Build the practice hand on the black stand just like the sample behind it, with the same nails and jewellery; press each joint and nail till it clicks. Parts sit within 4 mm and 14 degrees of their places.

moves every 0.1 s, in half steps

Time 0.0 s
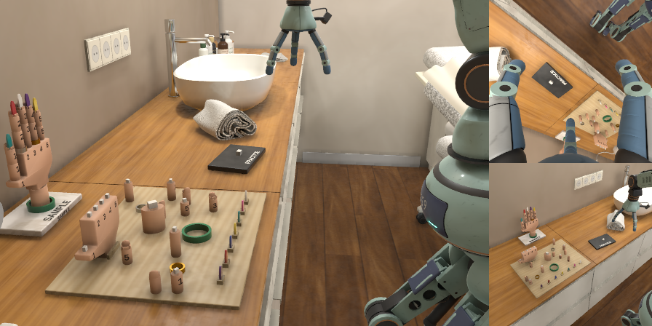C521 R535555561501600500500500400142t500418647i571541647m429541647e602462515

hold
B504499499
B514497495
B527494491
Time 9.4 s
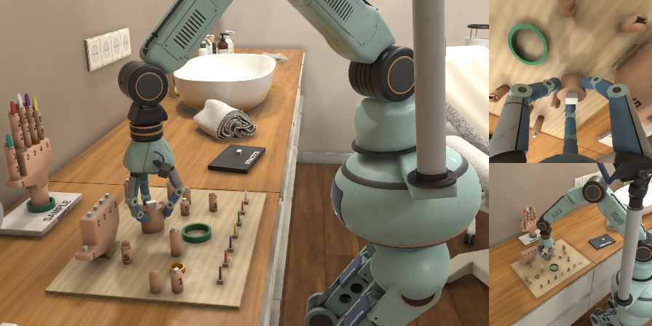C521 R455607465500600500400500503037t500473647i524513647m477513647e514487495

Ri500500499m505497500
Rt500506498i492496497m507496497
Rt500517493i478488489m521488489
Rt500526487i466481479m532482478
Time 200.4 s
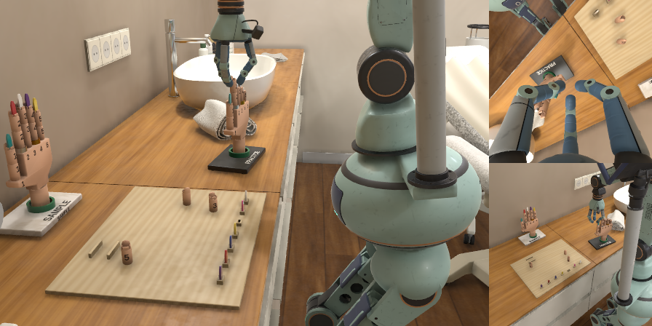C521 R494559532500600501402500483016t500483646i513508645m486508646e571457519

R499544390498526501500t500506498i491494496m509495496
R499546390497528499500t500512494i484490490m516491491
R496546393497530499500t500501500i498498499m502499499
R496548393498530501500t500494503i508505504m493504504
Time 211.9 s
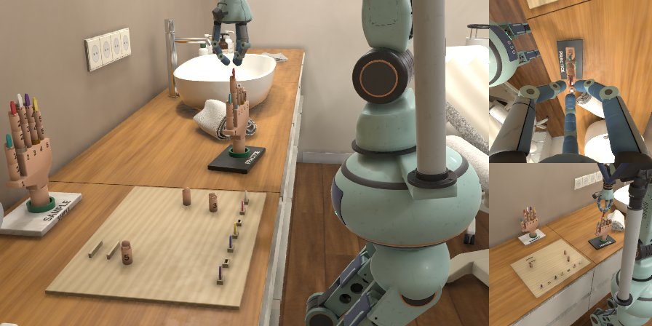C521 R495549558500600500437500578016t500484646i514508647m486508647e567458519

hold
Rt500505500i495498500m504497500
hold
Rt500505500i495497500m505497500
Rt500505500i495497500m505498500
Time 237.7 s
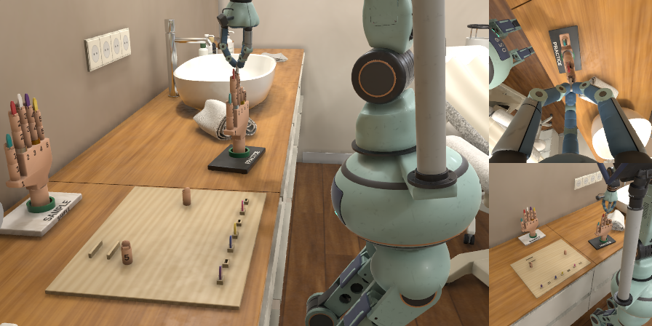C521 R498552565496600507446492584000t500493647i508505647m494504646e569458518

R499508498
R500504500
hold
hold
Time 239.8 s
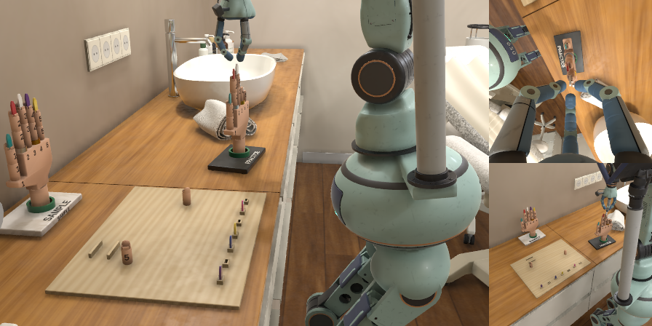C521 R497548564500600500446500584016t500484647i514508647m487508647e567458519

Rt500506500i495498500m505497500
hold
Rt500506500i495497500m505497500
Rt500506500i495497500m505497500
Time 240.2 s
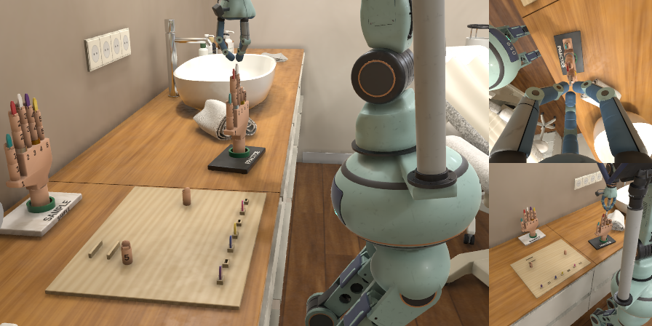C521 R497548564500600500446500584006t500489647i510506647m491505647e567458519

Rt500506500i495497500m505497500
Rt500505500i495497500
R500502500t500506497i493496496m508495496
R500504500t500506497i493496496
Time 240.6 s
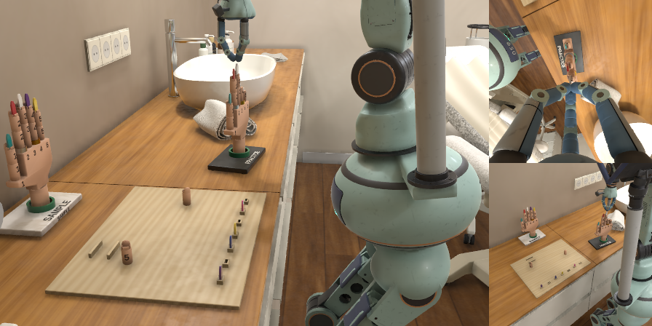C521 R497548564500600500446500584000t500493648i507504648m493504648e567458519

R500510500i494496496m507496496
R500514500t500506497i494496497m507495496
R500518500
R500518500
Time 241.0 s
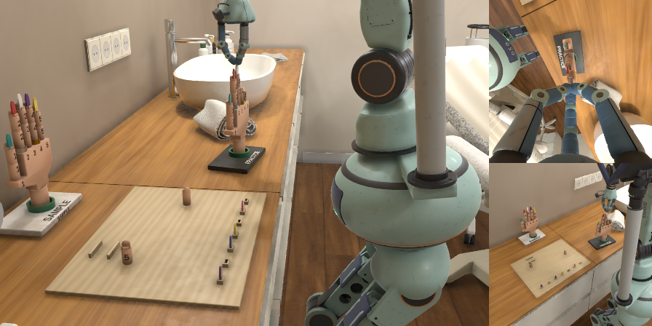C521 R497550564500600500446500584000t500495647i505503647m495503647e566458520

R500520500t500507497i492495496m509495495
R500520500m509494495
R500514500
R500504500
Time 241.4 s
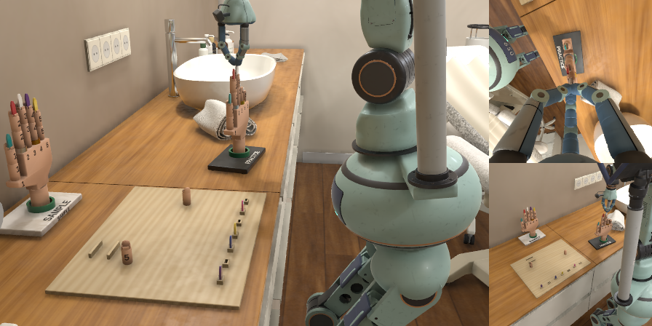C521 R497551564499600501446499584000t500495647i505503647m495504647e566458520

R500490500t500503498i496497498m505497497
R500476500t500501500i500500499m501500500
R500470500t500491499i508505499m492504499
R500474500t500489499i510505499m491505498
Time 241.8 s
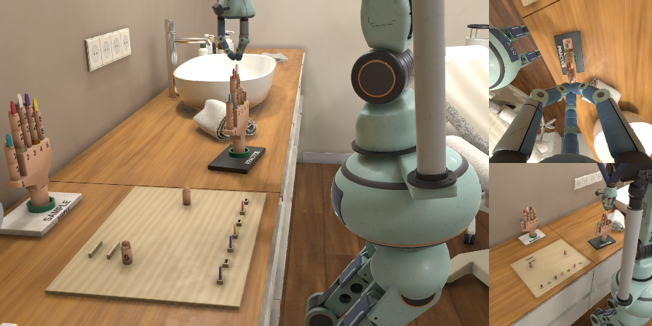C521 R497546564500600500446500584001t500492647i507505647m492505648e567458519

R500486500
hold
R500498500t500498500
Rm499500500
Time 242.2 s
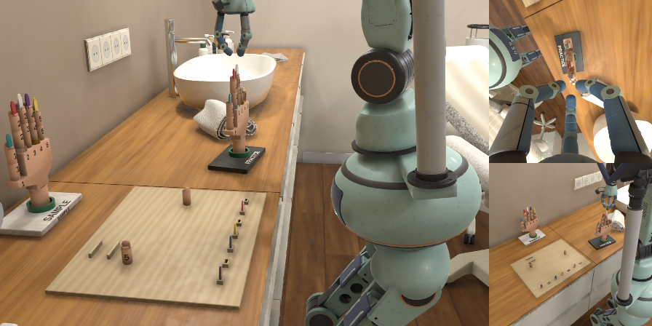C521 R497544564500600500446500584020t500483646i516509646m485509646e567458519

hold
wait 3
R497498493
R493496483500498500500t500495500i504502500m496502500
R485500465500494500500
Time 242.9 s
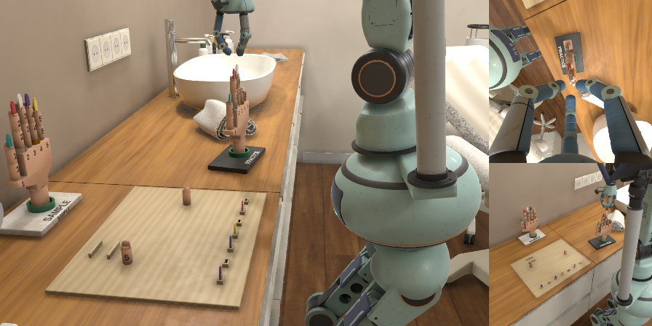C521 R496544562500600501446500584021t500481646i516509646m484509646e568458519

R479510446498492501500
R473526431498490501500
R467540421500486500500
R465554417500484500500
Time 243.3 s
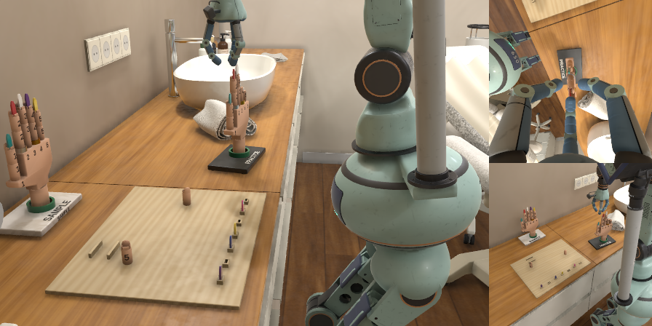C521 R490549548500600501439499579029t500477646i520511646m481511646e567458519

R466562419498482501500
R468570418498480501500
R467574421498478501500
R467574423498478501500
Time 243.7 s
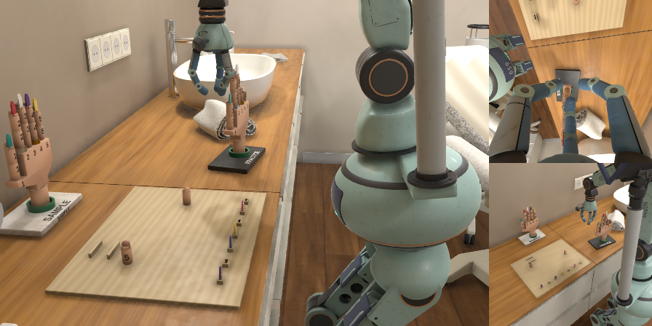C521 R483564530500600501428500569029t500477646i520511646m481511646e558459521

R469576422498478501500
R469578422498480501500
R468580424498480501500
R471576430498482501500
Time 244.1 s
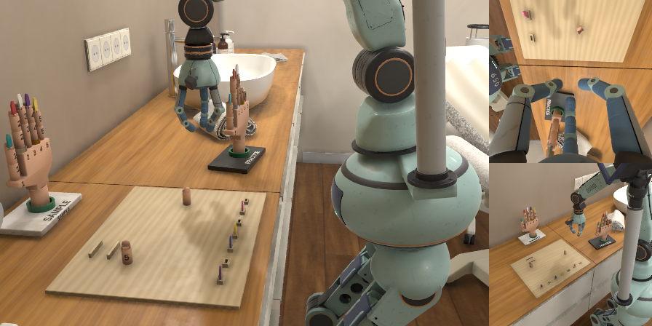C521 R476581513501600501418500557029t500477646i520511646m481511646e543464518

R472574434498484501500
R474570437497486503500
R478560447497488503500
R482548458498492501500
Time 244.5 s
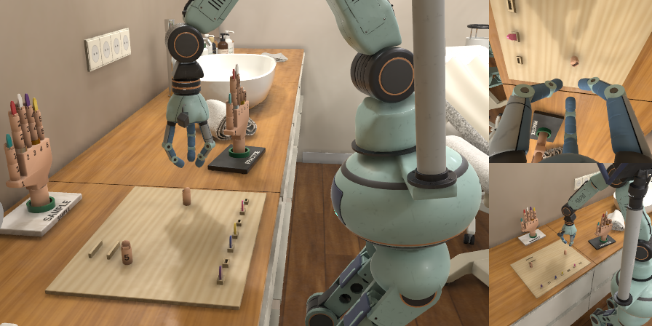C521 R470596499500600500412500548029t500477646i520511646m481511646e530471513

R487536469498496501500
R492524482
R495512489500498500500
hold
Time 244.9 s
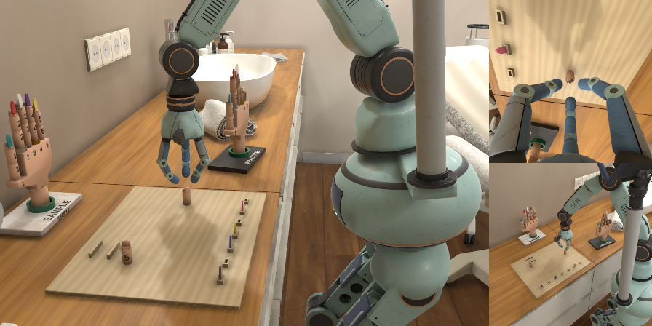C521 R468601495500600500411500546029t500477646i520511646m481511646e525475510

hold
hold
hold
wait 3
R500504500
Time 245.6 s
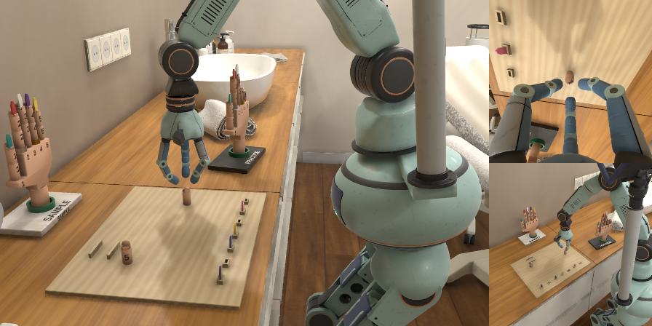C521 R468602494500600500411500545029t500477646i520511646m481511646e524475510

R501506497
R501512497
R501520497500498500500
R502532499
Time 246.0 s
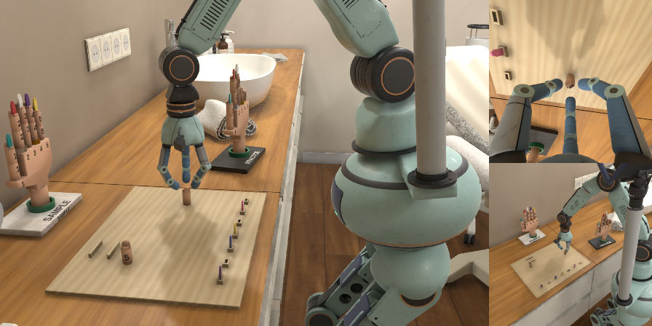C521 R468605494501600500411500545029t500477646i520511646m481511646e523476509

R500538500
R500532500
R500520500
hold
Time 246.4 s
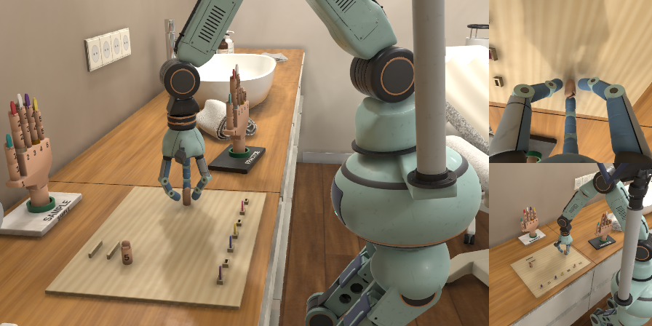C521 R469611494501600500410500545029t500477646i520511646m481511646e519479508

R500502500
hold
Rt500504500i496498500m504498500
hold
Rt500504500i496498500
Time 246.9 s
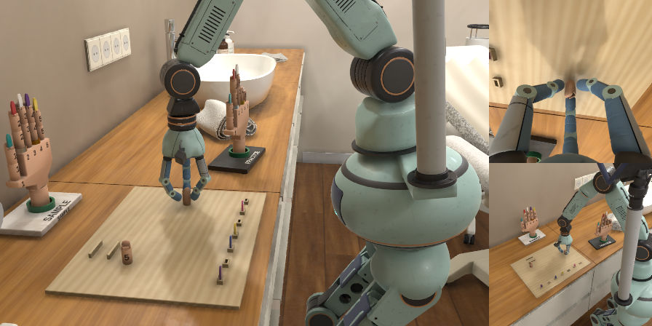C521 R468611494500600500410500545022t500481646i517509646m484510646e519479508

Rt500504500i496498500m504498500
Rt500504500i496498500m504498500
Rt500504500i496498500m504498500
Rt500504500i496498500m504497500
Rt500505497i493496496m507496496
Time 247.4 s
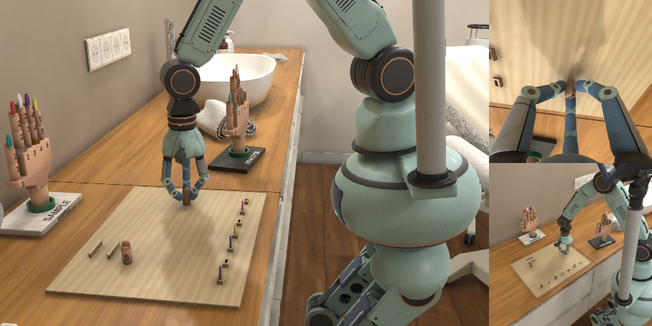C521 R468611494500600500410500545015t500484647i514508647m487508647e519479508

Rt500514492i481489488m518489488
Rt500523485i471483477m528483477
Rt500524485i470483476m530483476
Rm529483477
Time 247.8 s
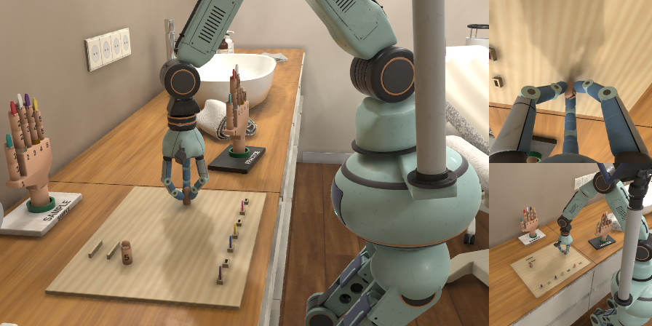C521 R468611494500600500410500545011t500486645i512507646m489507645e519479508

hold
hold
R501494502i471483476
R502486504500502500500
R506470515500510500500
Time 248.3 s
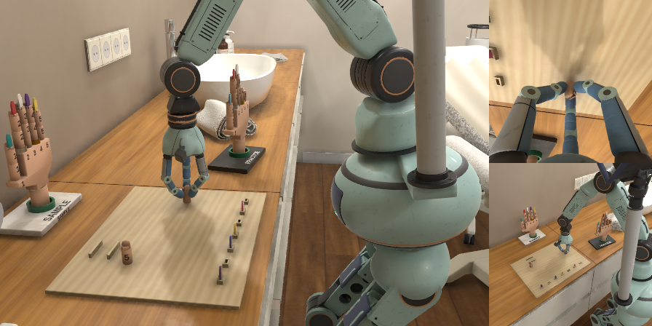C521 R469610494500600500411500545011t500486645i512507646m489507645e520478509

R512456528500518500500
R519440544500530500500
R522426558500544500500
R525420565500556500500
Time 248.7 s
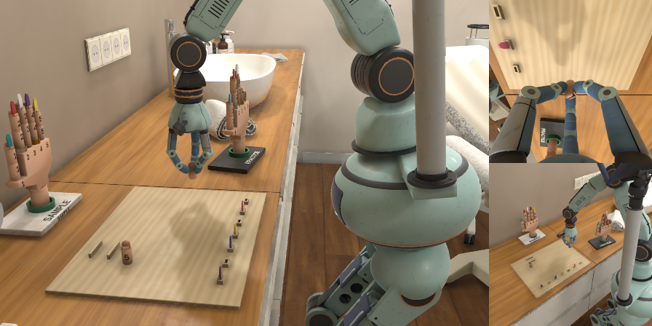C521 R472597503500600500423500564011t500486645i512507646m489507645e531470514

R527416569500568500500
R528414573501578497500
R528416573501582497500
R527414575501588497500
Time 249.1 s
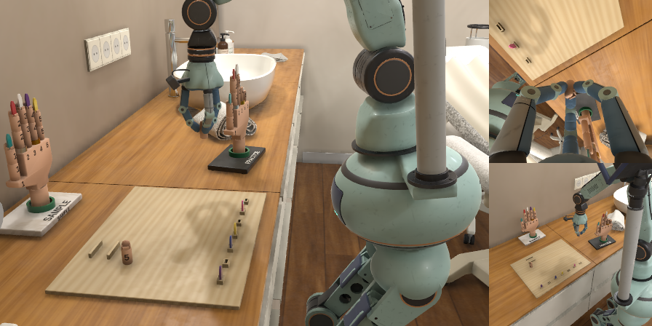C521 R478578519499600500470500595011t500486645i512507646m489507645e548462520

R529416575501590497500
R529418575502590499500
R528420577502592499500
R529422579499590498500
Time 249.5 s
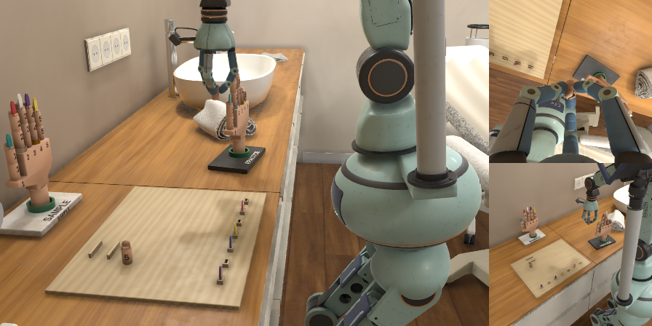C521 R485560535499600500538501593011t500486645i512507646m489507645e562459521

R530422583499588498500
R532430586501580497500
R531442585503572497500
R530458581501562497500
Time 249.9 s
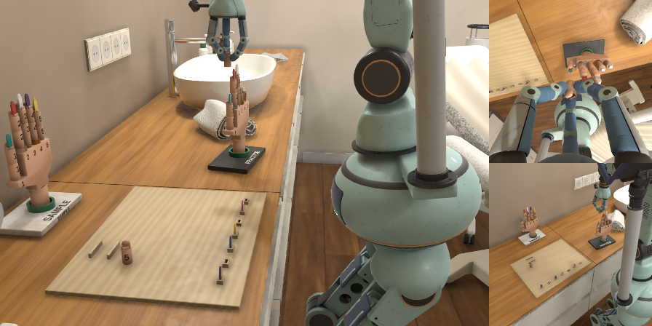C521 R492545554499600499584501554011t500486645i512507646m489507645e568458519

R528476577502552499500
R523500566502540499500
R517522551501528497500
R511540530501518497500
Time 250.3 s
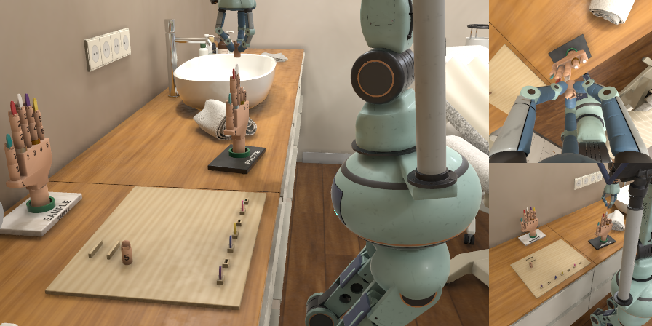C521 R498544568500600499597501525011t500486645i512507646m489507645e566458520

R505550517502510499500
R503548507
R501540502
R500528500
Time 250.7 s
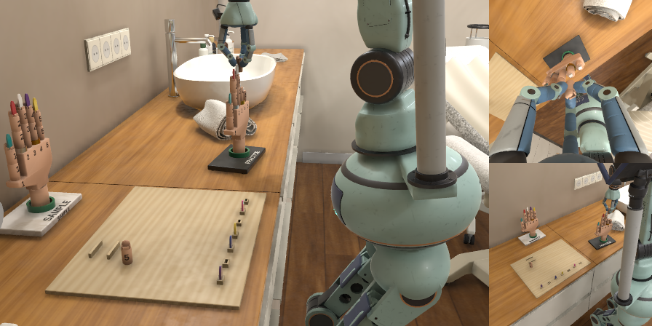C521 R498554570500600500598500521011t500486645i512507646m489507645e563459522

R500516500
R500508500
hold
hold
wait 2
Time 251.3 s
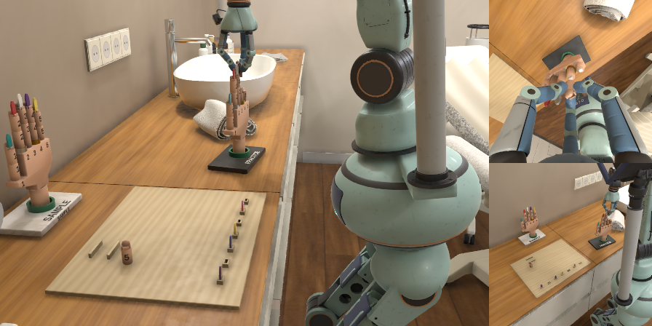C521 R498556570500600500598500521011t500486645i512507646m489507645e562459522

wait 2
R500502500i471482476m529484477
R500506500500502500500
R500510500502502499500
R502512499502502499500
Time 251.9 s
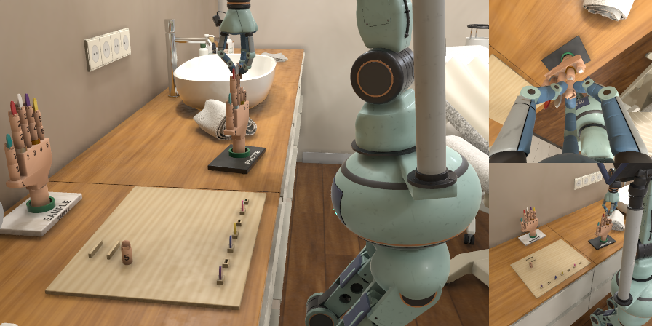C521 R498558570500600501598500520011t500486645i512507646m489507645e562459522

R502514499
R500518500501502502500
R500520500
R500518500
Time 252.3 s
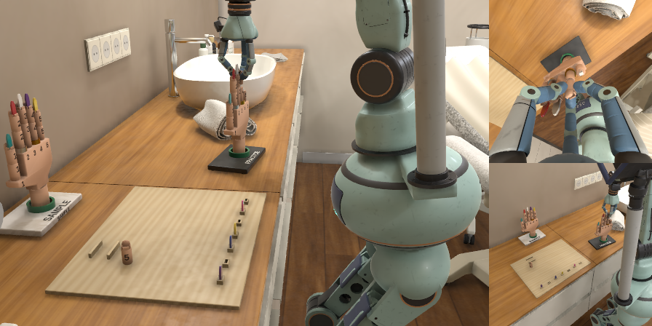C521 R499561570499600501598500519011t500486645i512507646m489507645e561459523

R500518500
R500522500
R500524500
R500522500
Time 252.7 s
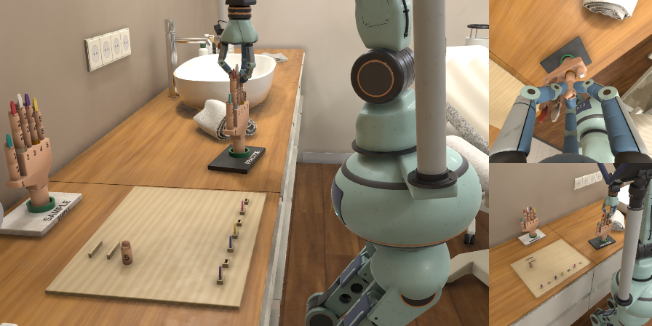C521 R498563570499600501598501519011t500487645i512507645m489507645e560459524

hold
R500516500i471483477m528483478
R500508500499500498500
R500500500
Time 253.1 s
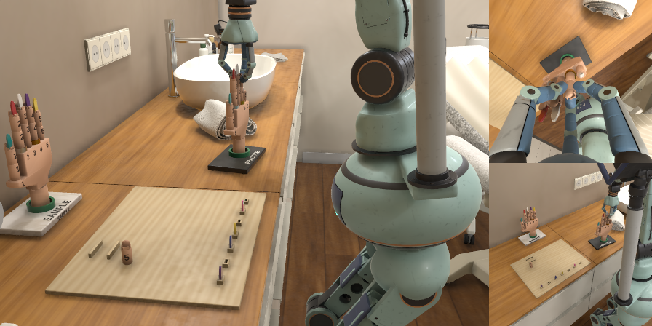C521 R499563570500600501598500518011t500486645i512507645m489507645e560459524

R500496500
R500494500
R500494500
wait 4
Rt500512494i484491490m516491490
Rt500500499i499500500m501500500
Rt500498500i502501500m498501500
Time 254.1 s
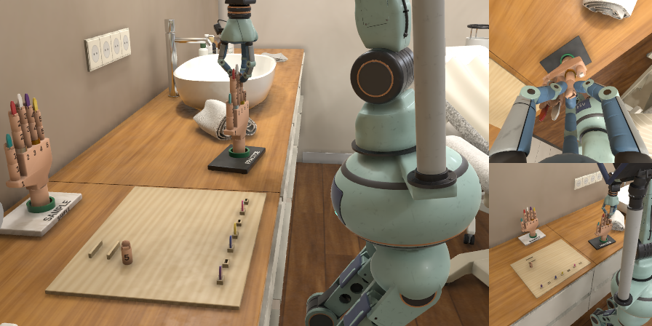C521 R499563570500600501598500519013t500485646i513507646m488507646e560459524

Rt500496500i503502500m497502500
Rt500495500i505503499m495503499
Rt500494501i505503500m494503500
Rt500496501
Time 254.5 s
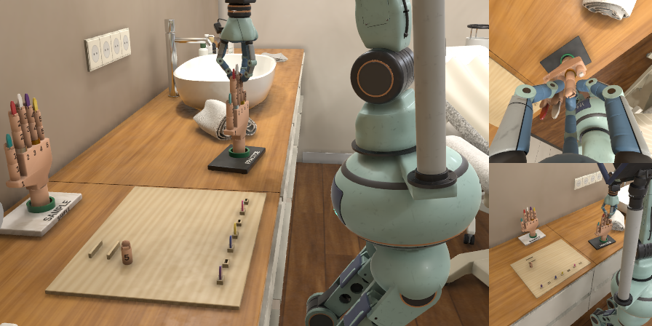C521 R499562570500600501598500519024t500480646i517510646m483510645e561459523

hold
Rm499500501
hold
hold
R500492500
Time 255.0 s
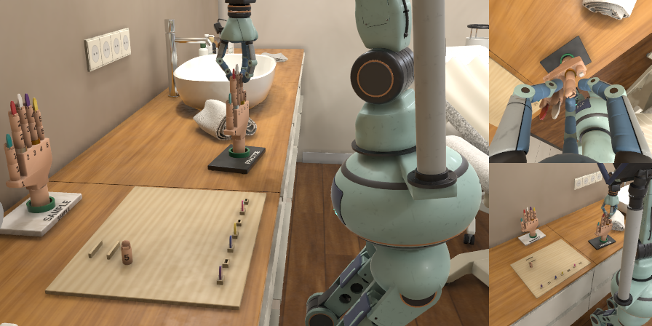C521 R499562570500600501598500519029t500478646i519511646m480511647e561459523

R499480498500498500500
R499460492500496500500
R500440485500492500500t500505500i497498500m505498500
R498424470500486500500
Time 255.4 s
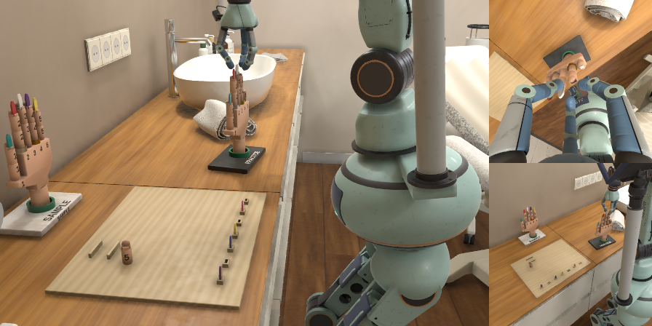C521 R498551567500600501597500523025t500480647i518510646m482510647e564458521

R498416455500480500500t500505500i496498500m505497500
R497424436499474498500t500501500i498499500m501499499
R496436419499468498500t500506498i493496497m508495496
R495458406497464499500t500501500i498499500m501499500
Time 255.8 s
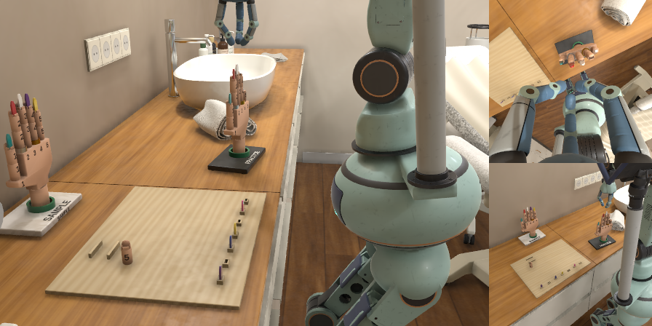C521 R498536552500600502590500544013t500485646i513508645m488507645e574457516

R495480396497462499500t500505498i494497497m507496497
R494500392497460499500t500509496i489493494m512493494
R495516389496456500500t500498501i502501502m498502502
R494528388496452500500m494504503
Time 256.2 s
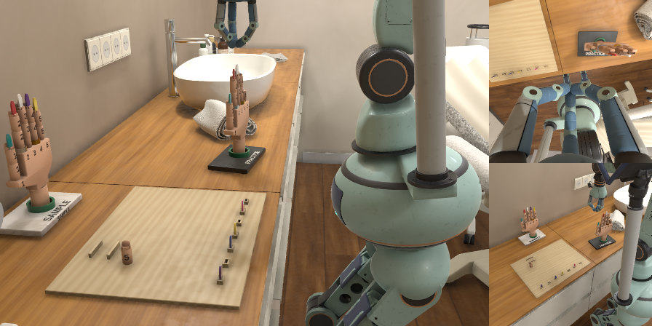C521 R496536528500600501571499570005t500488645i510505644m492505644e581457518

R494538392497452499500i506504504
R494546394497452499500m496502501
R494552394497450499500
R495556396498448501500
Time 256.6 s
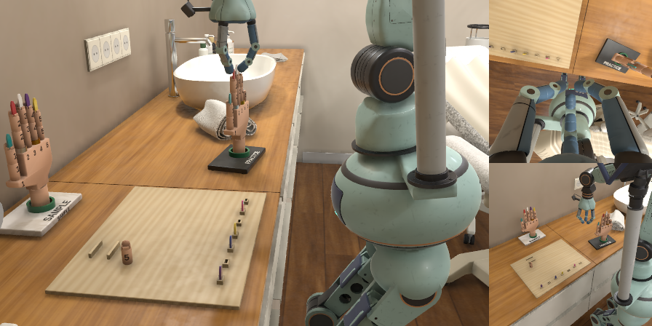C521 R495546505500600502541498591016t500484647i514508647m486508646e577457522

R496558398496446502500
R495560400496448500500
R495564400497446499500
R495566400498446501500
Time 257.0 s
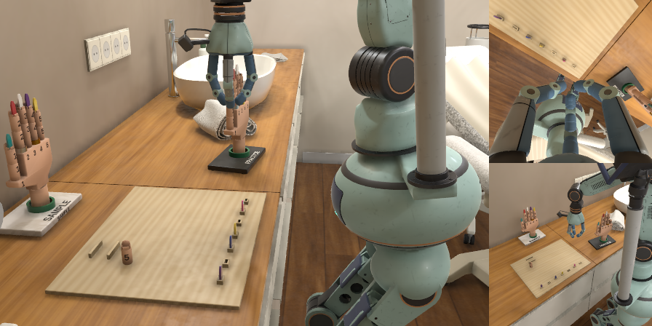C521 R494559484500600501501499600016t500484647i514508647m486508646e565458520

R496568402498448501500
R497568406497450499500
R495570406497452499500
R495572405496454502500
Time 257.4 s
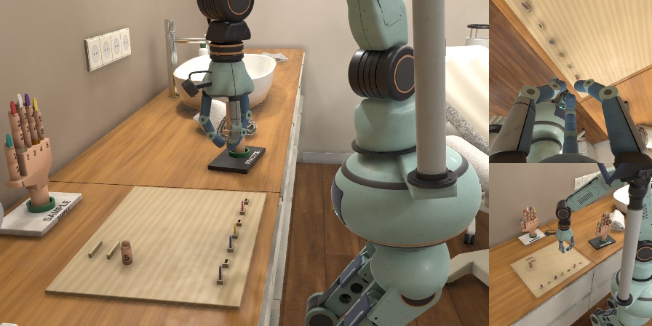C521 R493574463500600501465499594016t500484647i514508647m486508646e550462509

R495572406496456502500
R498572408498456501500
R496574408498460501500
R495572411497464499500
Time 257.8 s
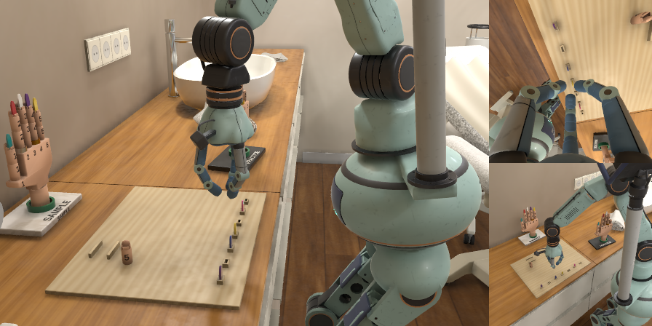C521 R492587445500600501441499581016t500484647i514508647m486508646e539470494

R497568415497468499500
R497560425498474501500
R497554432498478501500
R498544444498484501500
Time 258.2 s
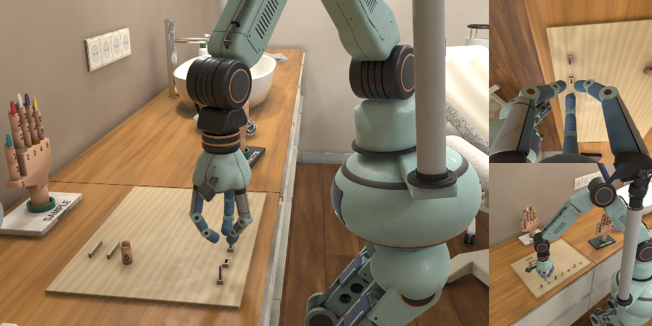C521 R491601427500600501424500565016t500484647i514508647m486508646e531480480

R498532460498490501500
R499518477498494501500
R501510487
R500504494
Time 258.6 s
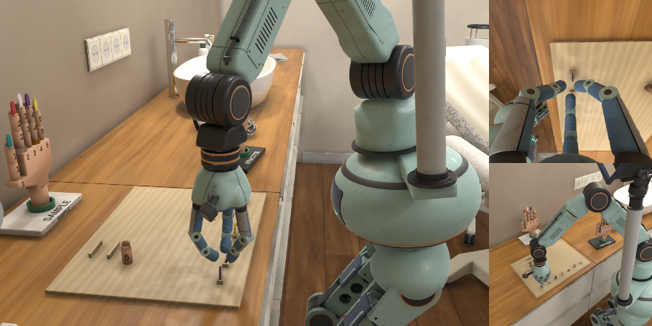C521 R491605422500600500422500562016t500484647i514508647m486508646e529484474

R499502498
hold
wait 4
R499502498
R497504499
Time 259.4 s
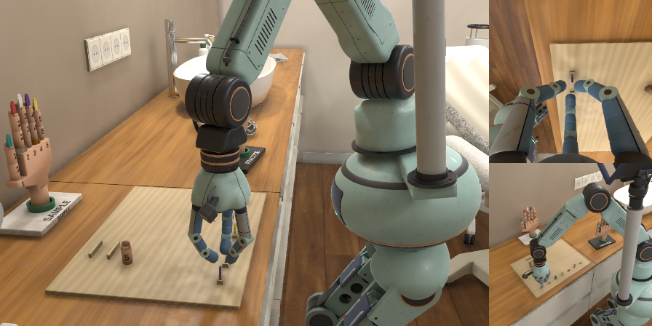C521 R491605422500600500422500562016t500484647i514508647m486508646e529485474

R496508500
R496512500
R496518500
R497522499
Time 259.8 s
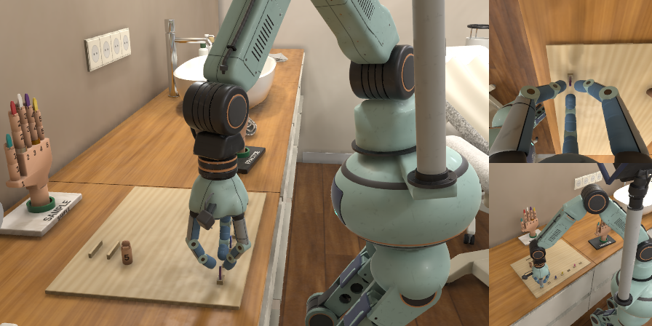C521 R490609422500600500422500562016t500484647i514508647m486508646e528486473

R500520500
R500512500
R500506500
hold
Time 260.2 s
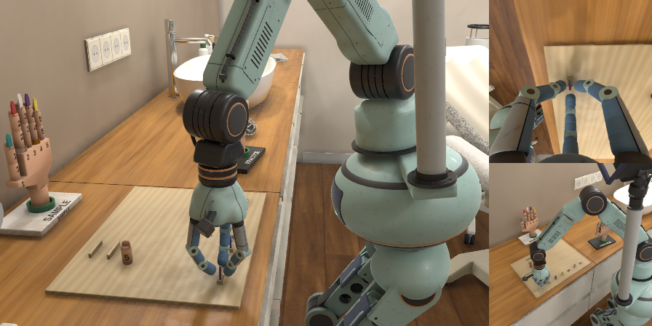C521 R490611422500600500422500562016t500484647i514508647m486508646e527488472

hold
Rt500505500i495497500m504498500
hold
Rt500505500i495497500m504498500
Rt500505500i495497500m504497500
